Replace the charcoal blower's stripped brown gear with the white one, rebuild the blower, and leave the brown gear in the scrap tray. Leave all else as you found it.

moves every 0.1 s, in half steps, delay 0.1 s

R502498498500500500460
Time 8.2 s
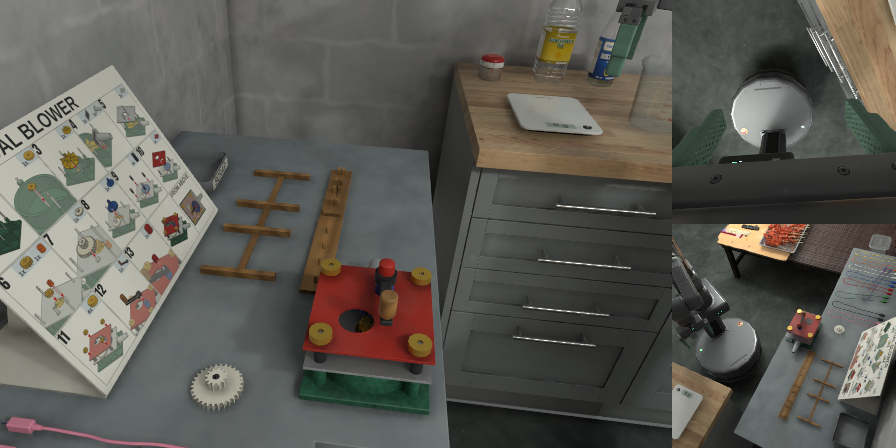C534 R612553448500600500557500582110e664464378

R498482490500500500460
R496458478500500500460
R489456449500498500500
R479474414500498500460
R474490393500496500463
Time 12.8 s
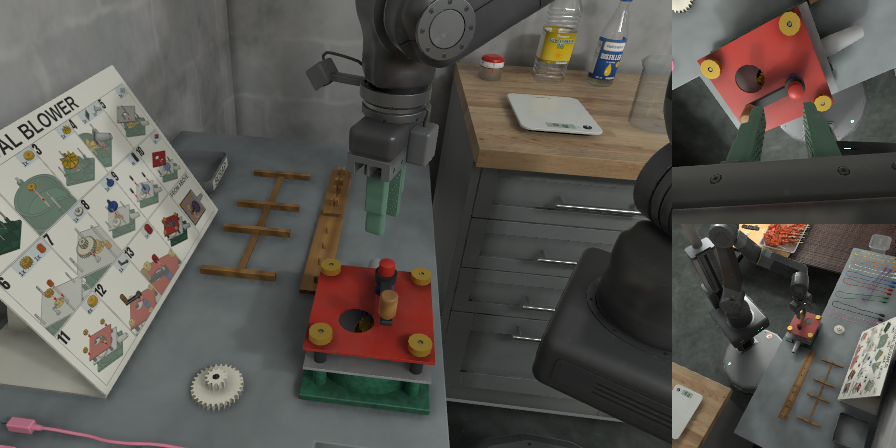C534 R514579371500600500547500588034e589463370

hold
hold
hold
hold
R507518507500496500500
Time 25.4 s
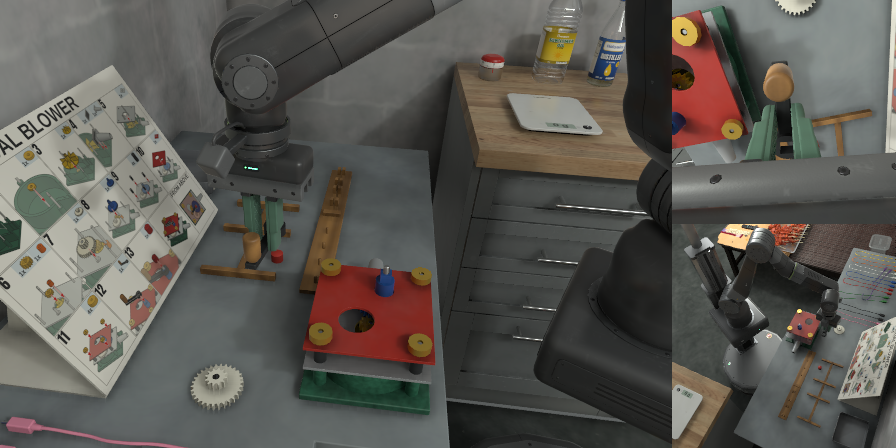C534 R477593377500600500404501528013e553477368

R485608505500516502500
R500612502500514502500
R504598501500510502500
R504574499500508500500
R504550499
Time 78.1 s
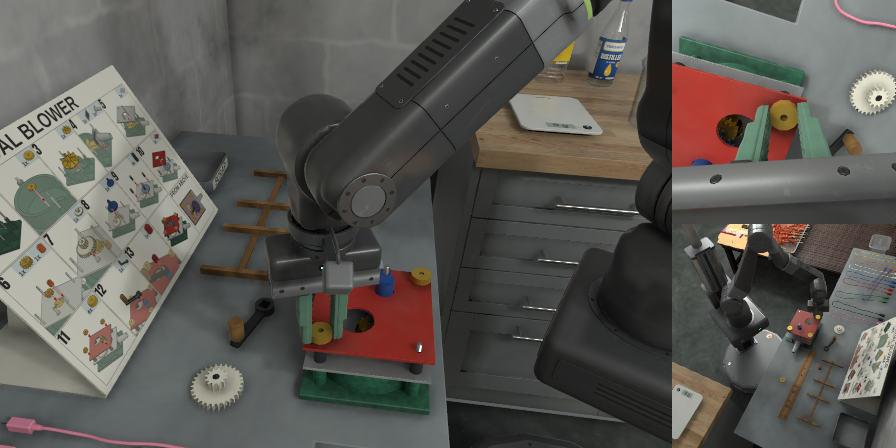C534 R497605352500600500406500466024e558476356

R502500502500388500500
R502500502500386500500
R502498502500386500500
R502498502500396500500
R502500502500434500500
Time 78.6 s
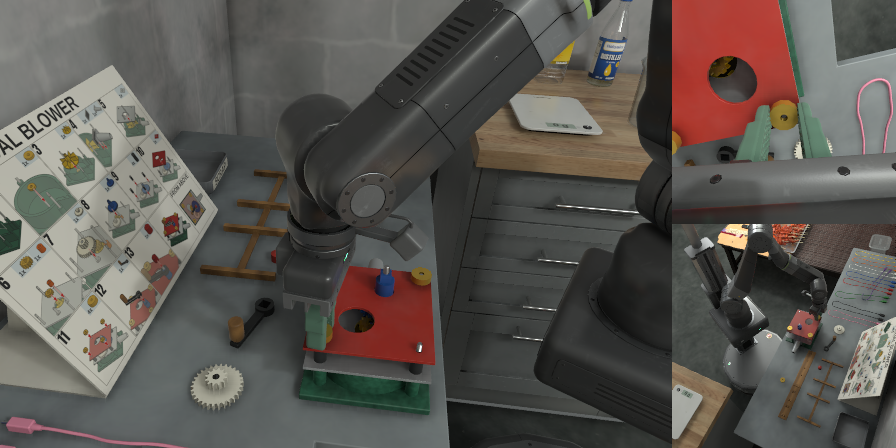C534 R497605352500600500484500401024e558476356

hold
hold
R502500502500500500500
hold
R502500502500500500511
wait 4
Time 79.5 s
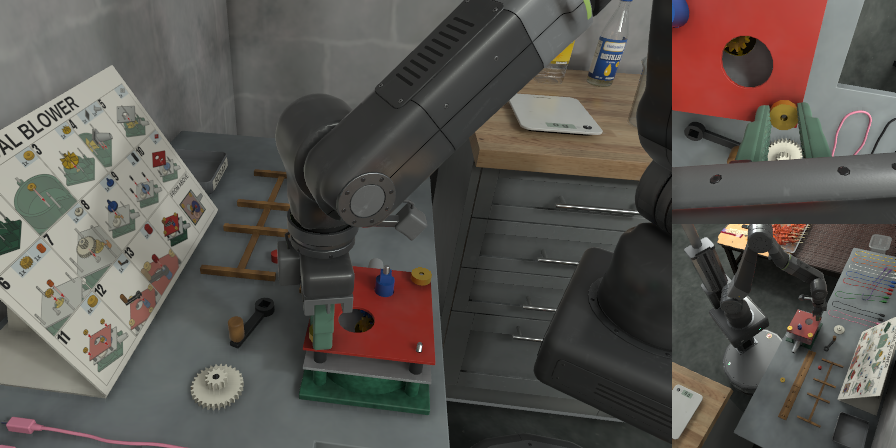C534 R497605352500600500513500401024e558476356

R500498500
R500498500500508500500
R500498500500546500500
R502498500500588500500
R502498500500610500500
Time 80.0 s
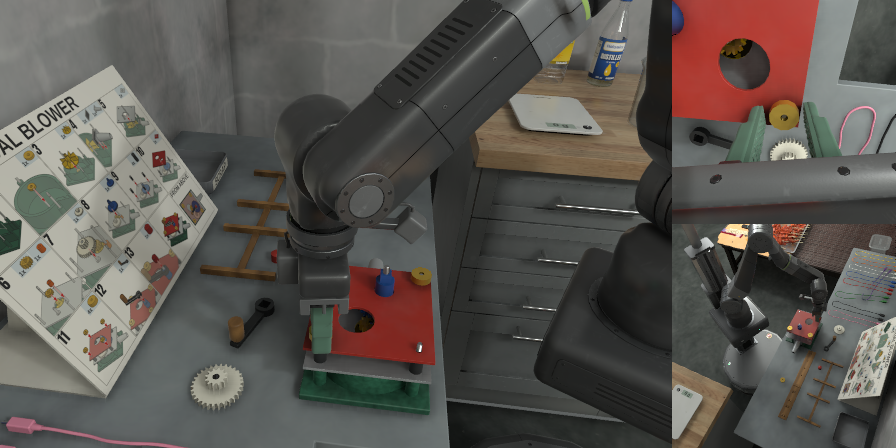C534 R497605352500600500498500400035e558476356

R502498502500614500500
R502498502500612500500
R502500502500612500500
R500500500500612500500
R500500500502612500500
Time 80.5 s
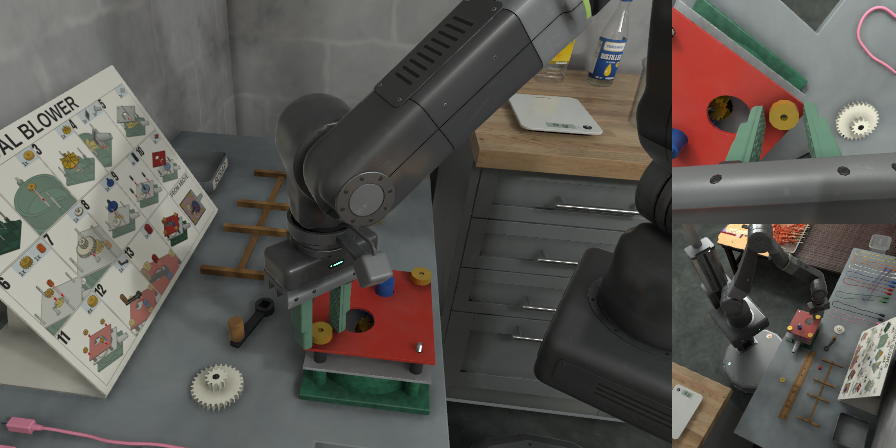C534 R497605352500600499413500451035e558476356

R502498502502612500500
R502498502500614500500
R502498502500614500500
R502498500500612500500
R502500500500612500500
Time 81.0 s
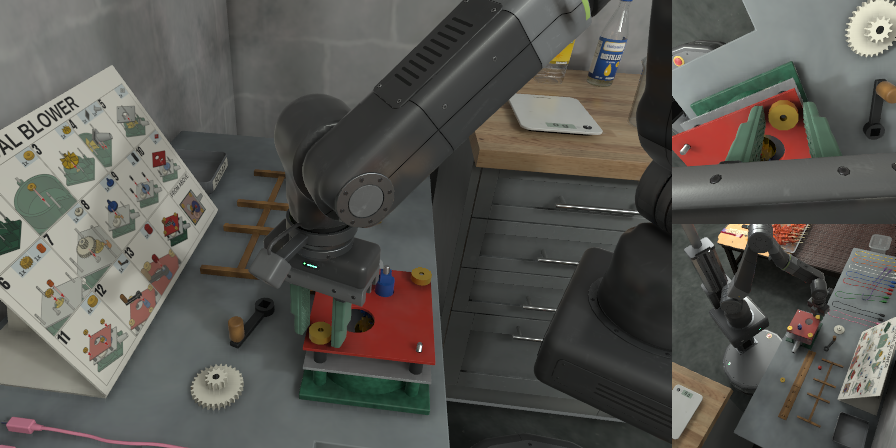C534 R497605352500600500415500552035e558476356

R502500502500612500500
R502498502500612500500
R502498502500614500500
R502498502500614500500
R500500502500612500500
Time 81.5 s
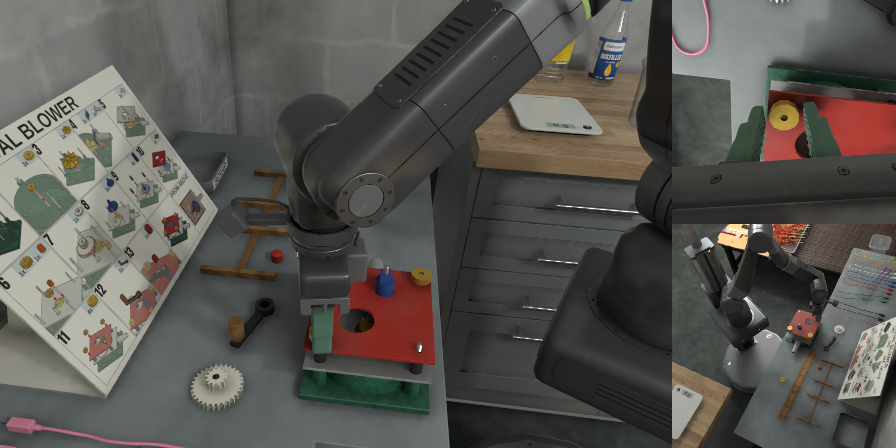C534 R497605352500600500503500600035e558476356

R500498500500612500500
R502498500500612500500
R502498500500612502500
R502500502500612500500
R502500502500614500500
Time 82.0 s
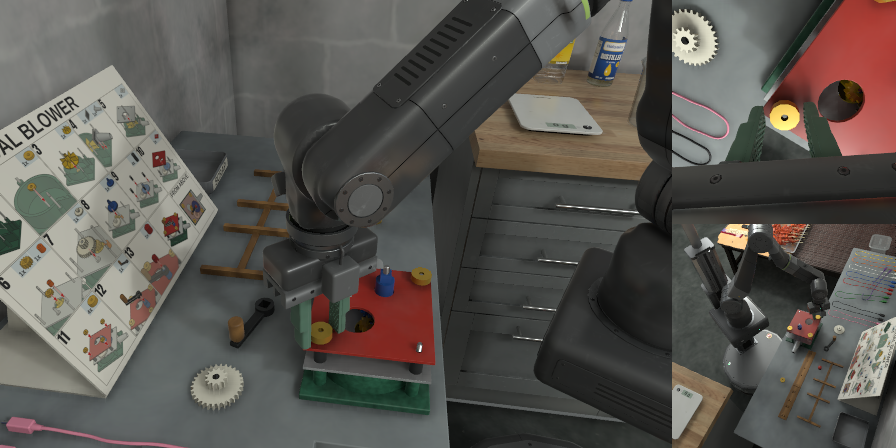C534 R497605352500600500588500547035e558476356

R502498502500614500500
R502498500500612500500
R502498500500604500500
R502500502500566500500
hold
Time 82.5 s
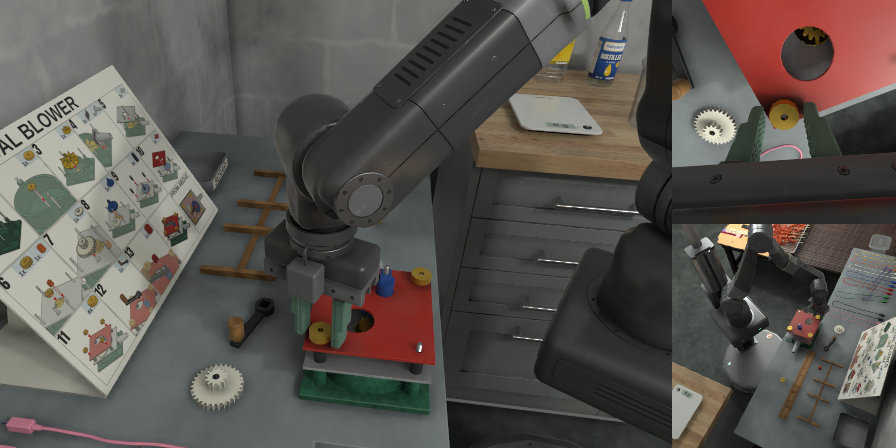C534 R497605352500600500585500448035e558476356

R502498502500504500500
hold
hold
R500500500500498502465
hold
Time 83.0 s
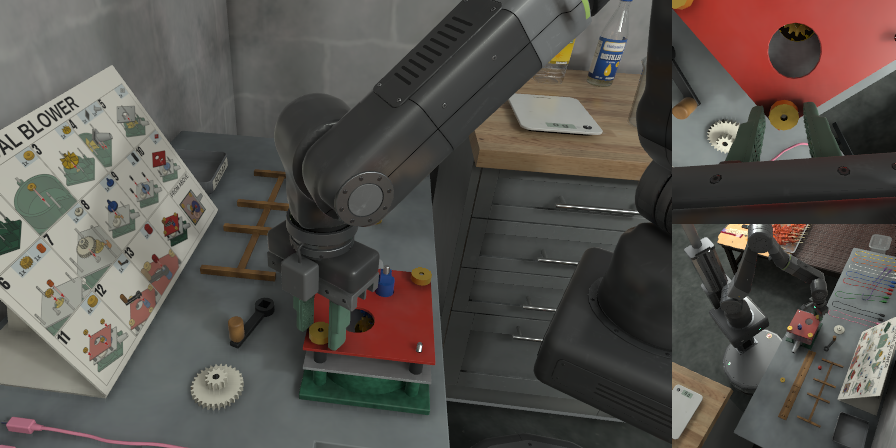C534 R497605352500600500579500439035e558476356

R502498502500500500500
R502498502
hold
hold
R502500502500492500500
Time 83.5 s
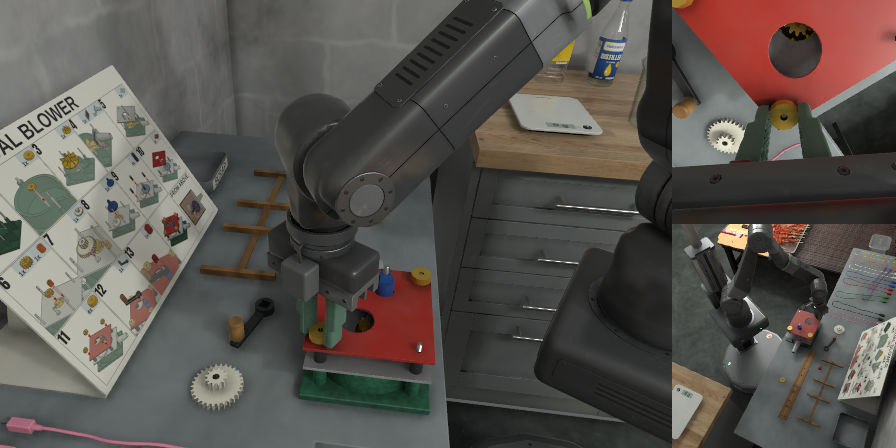C534 R497605352500600500579500439024e558476356

R502500500500454500500
R502500500500412500500
R502500500500392500500
R502500500500388500500
R502500502500386500500
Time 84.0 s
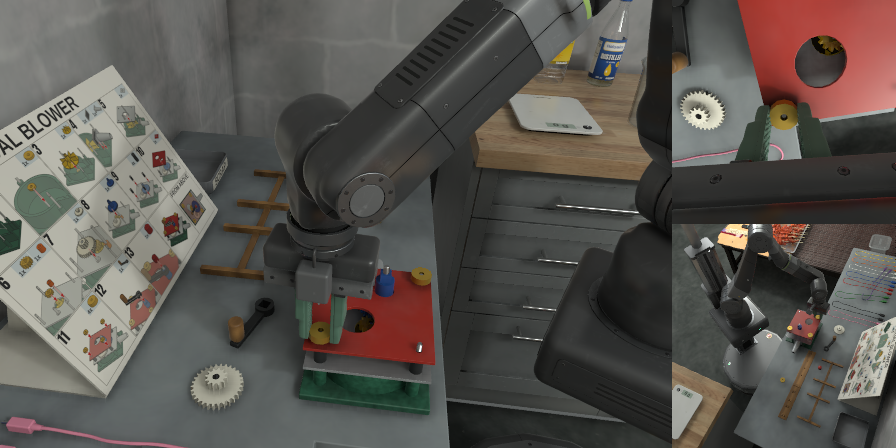C534 R497605352500600500599500489024e558476356

R502500502500386500500
R502500500500388500500
R502500500500388500500
R502500500500386500500
R500500500500386500500
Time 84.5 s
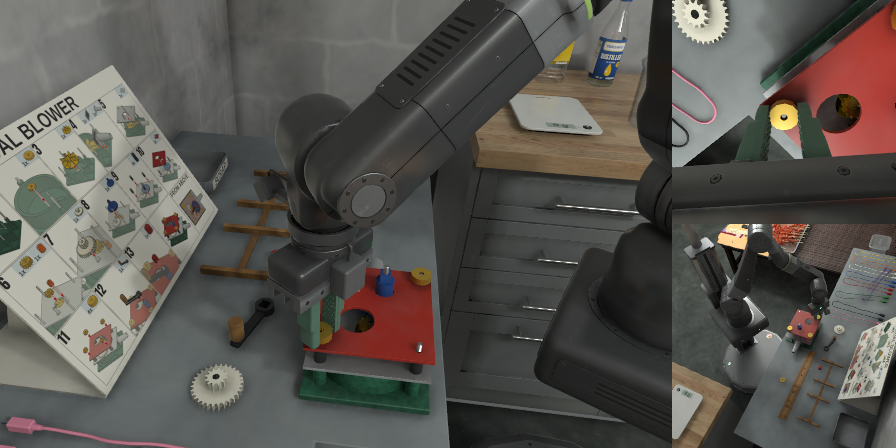C534 R497605352500600500558500581024e558476356

R500500500500388500500
R500500500500388500500
R500500500500388500500
R502500500500386500500
R502500500500386500500
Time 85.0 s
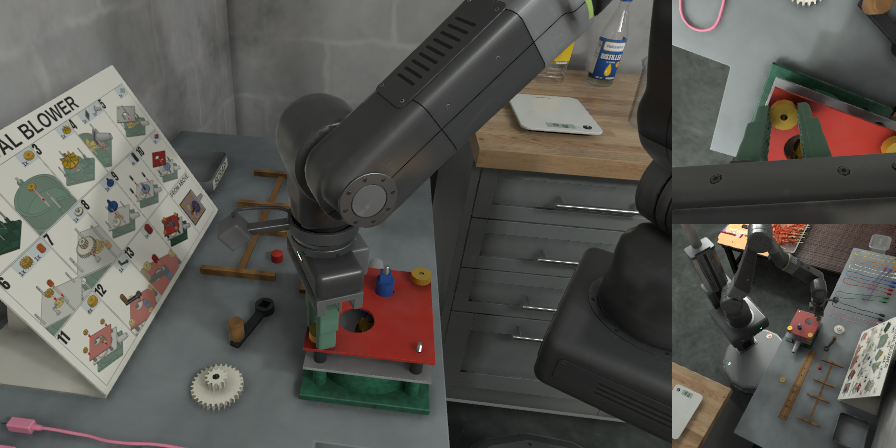C534 R497605352500600500458500591024e558476356

R502500500500388500500
R502500500500388500500
R502500500500388500500
R502500500500386500500
R502500500500386500500
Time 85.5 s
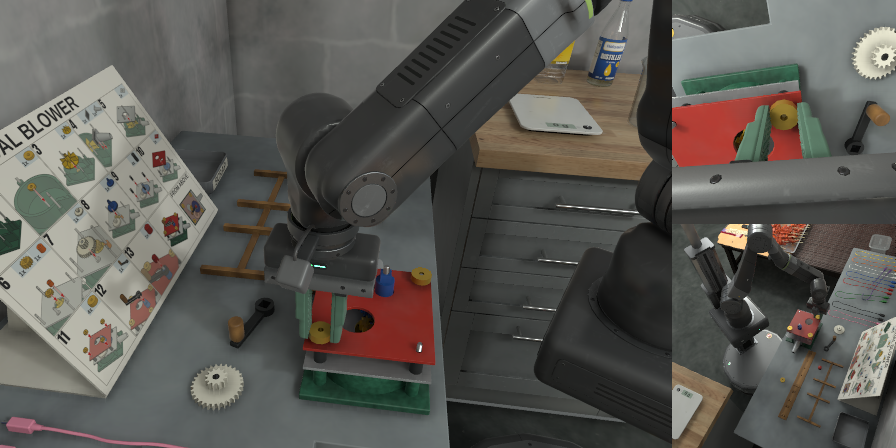C534 R497605352500600500400500508024e558476356

R502500500500388500500
R502500500500388500500
R502500500500388500500
R502500500500388500500
R502500500500386500500
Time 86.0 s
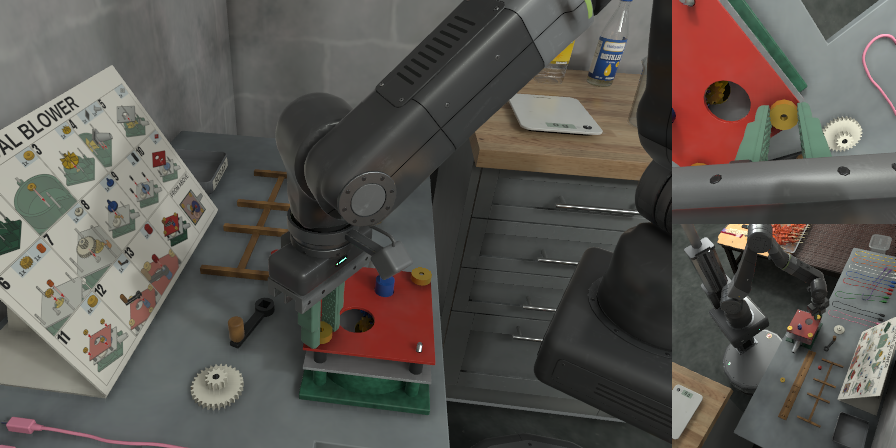C534 R497605352500600500444500417024e558476356

R502500500500394500500
R502500500500434500500
R502500500500476500500
hold
hold
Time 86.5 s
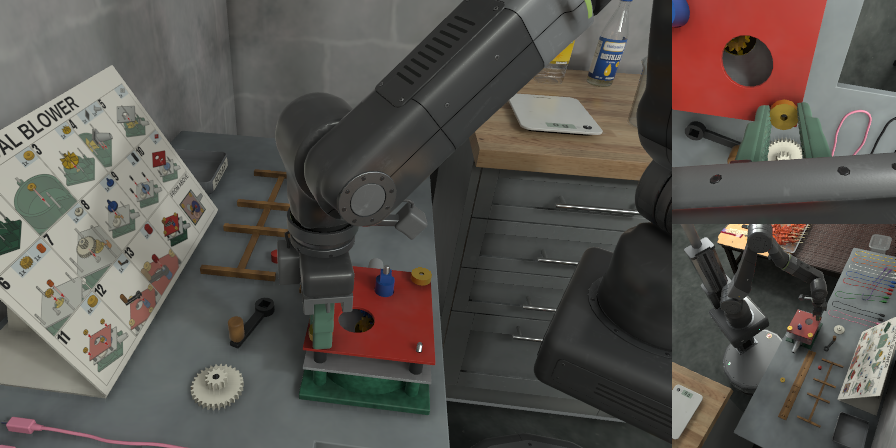C534 R497605352500600500513500401024e558476356

R502500500500502500511
hold
hold
hold
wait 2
R502498502500508500500
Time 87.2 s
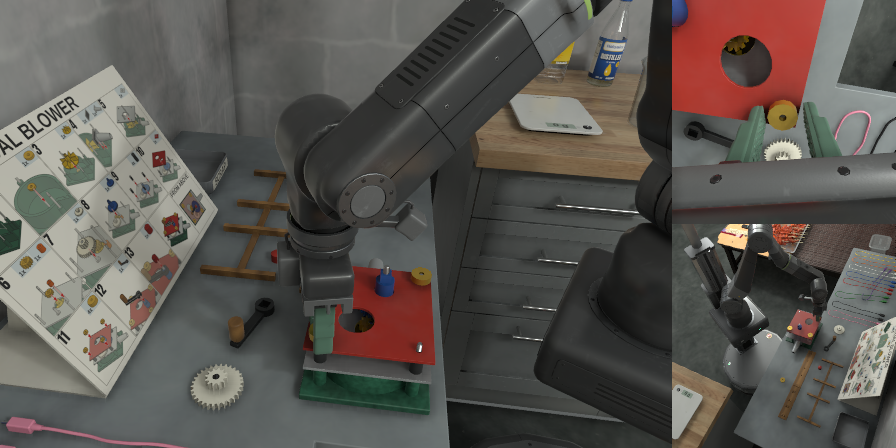C534 R497605352500600500513500401035e558476356

R502498502500546500500
R500498502500588500500
R500498502500610500500
R502498502500614500500
R502498502500612500500
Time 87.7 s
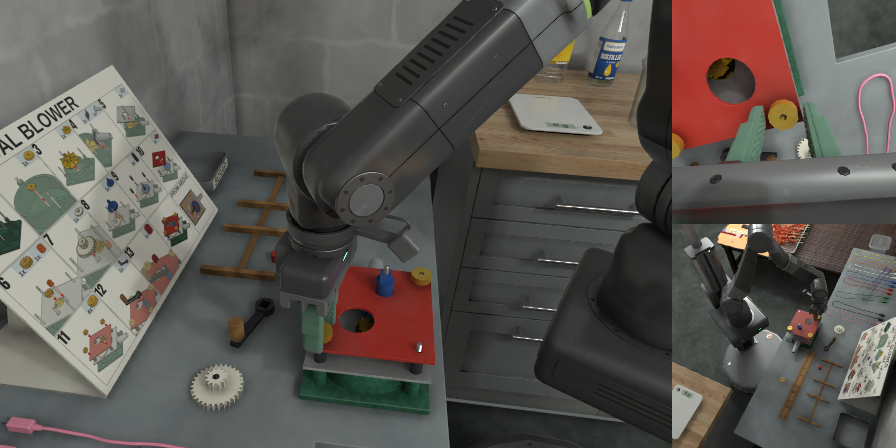C534 R497605352500600500459500409035e558476356

R502500502500612500500
R502500500500612500500
R502500500500612500500
R502498500500614500500
R502498502500614500500
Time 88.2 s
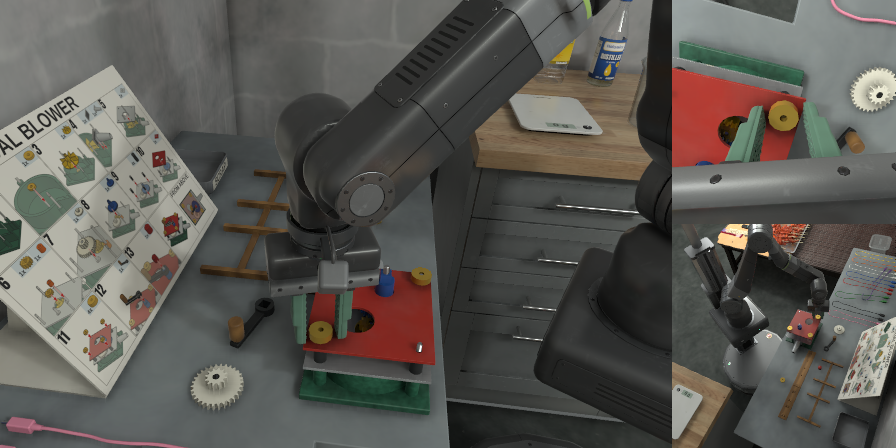C534 R497605352500600500400500491035e558476356

R502498502500612500500
R502498502500612500500
R502500502500612500500
R502500500500612500500
R500498500500614500500
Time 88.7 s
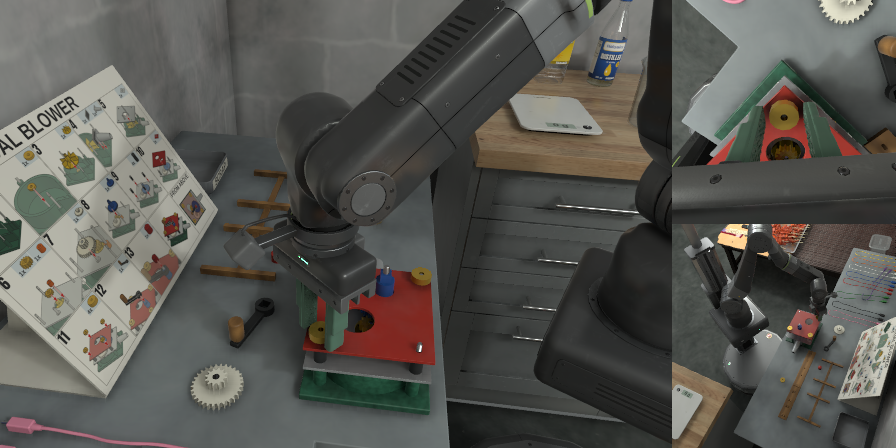C534 R497605352500600500443500582035e558476356

R500498502500614500500
R502500502500612500500
R502500502500612500500
R502498500500612500500
R502498502500612500500
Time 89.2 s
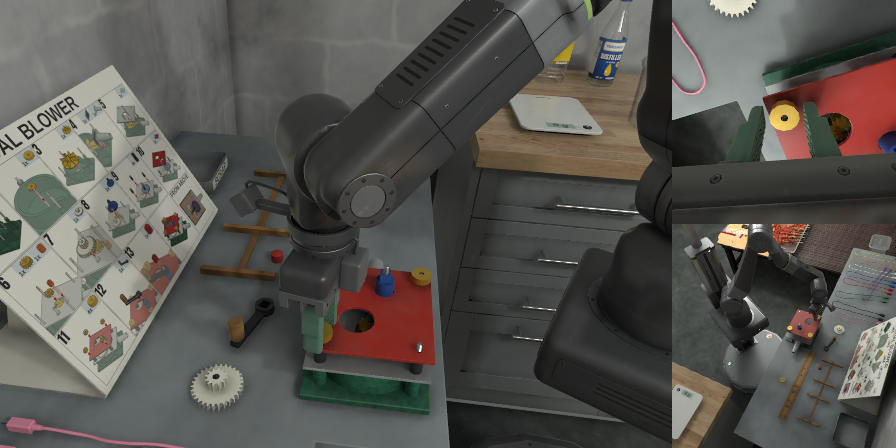C534 R497605352500600500544500590035e558476356

R502498502500612500500
R502498502500614500500
R502498500500614500500
R502498500500612502500
R502500502500612502500
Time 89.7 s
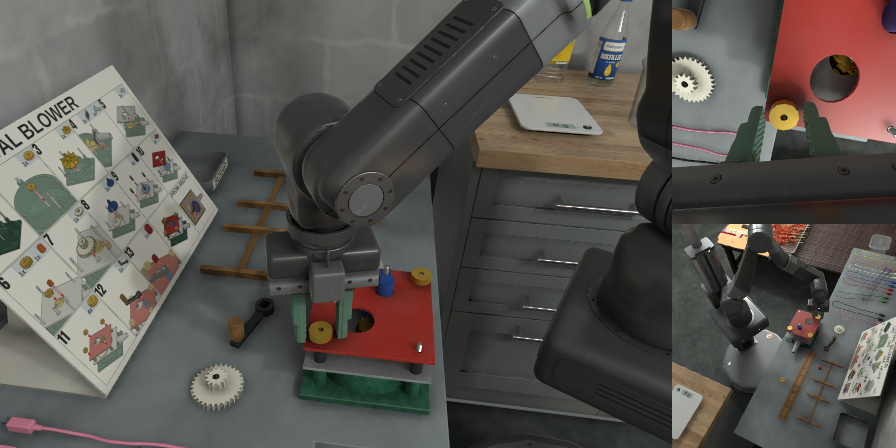C534 R497605352500600500600500506035e558476356

R502500502500604500500
R500498502500566500500
R500498500500524500500
hold
hold
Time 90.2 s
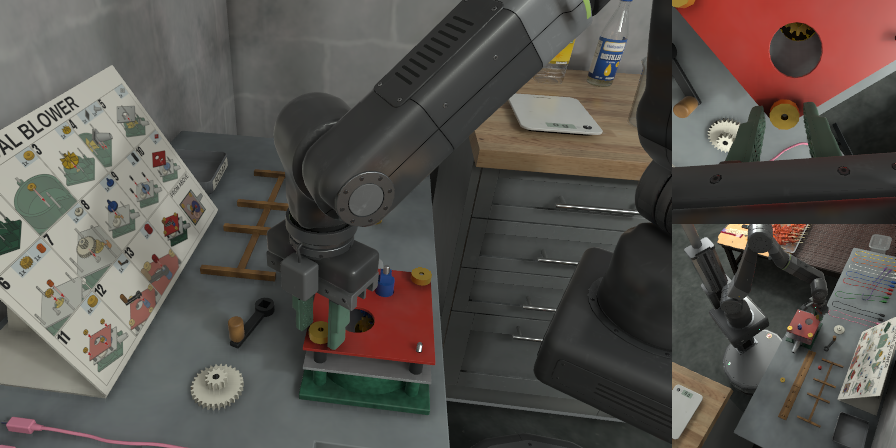C534 R497605352500600500579500439035e558476356

R502498502500500500465
hold
hold
hold
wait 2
R502500500500492502500
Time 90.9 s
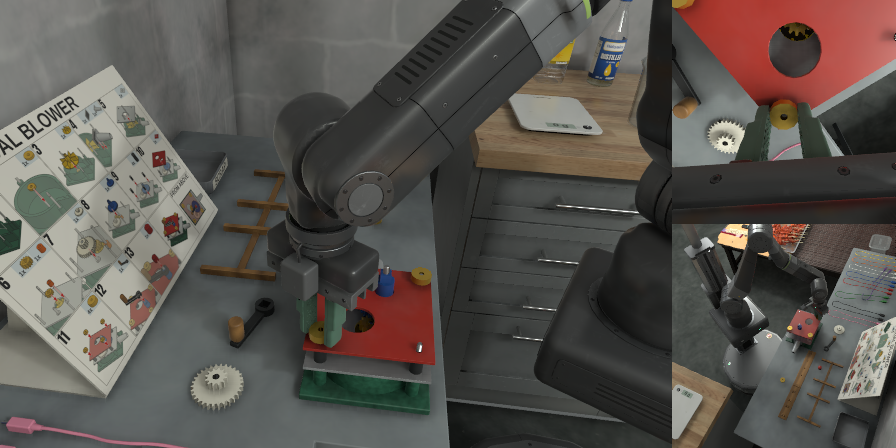C534 R497605352500600500579500439024e558476356

R502500500500452502500
R502500500500410500500
R502500500500392500500
R502500500498388500500
R502500500498386500500
